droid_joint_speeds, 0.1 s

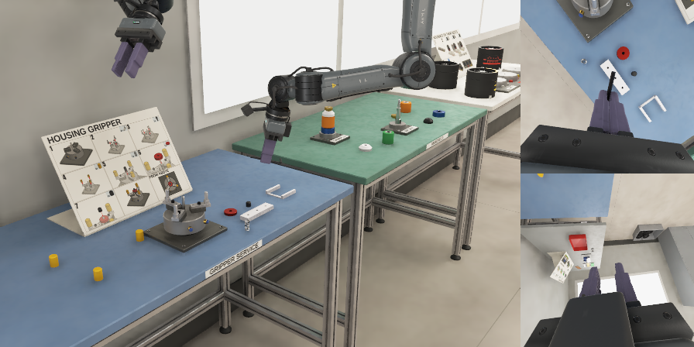R joints 39 49 -32 110 -72 -54 -63, 591 -302 499, 69 -6 -72, 10 99 1, 26. L joints 7 8 -63 93 -41 -71 -141, 222 -109 192, 6 -23 -97, -92 -39 4, 5. Torso joints 781. Base. Camera 1638 402 727, -87 -33 -36, -35 94 -1

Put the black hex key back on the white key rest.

[0.00, 0.01, 0.00, 0.00, 0.00, 0.01, 0.00, 0.72, 0.02, -0.22, -0.51, -0.12, -0.28, -0.36, -0.16, 0.99, 0.000, 0.000, 0.000, 0.00]
